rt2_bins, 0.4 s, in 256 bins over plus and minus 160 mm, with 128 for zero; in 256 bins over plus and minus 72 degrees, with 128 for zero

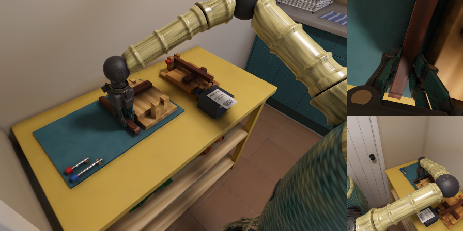R 772 -5 46, 0 0 -100, -14 -99 0, 26. Base. Camera 278 367 670, 40 -58 -71, -80 -60 4

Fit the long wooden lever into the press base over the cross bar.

0 127 119 189 126 128 128 254 128 128 128
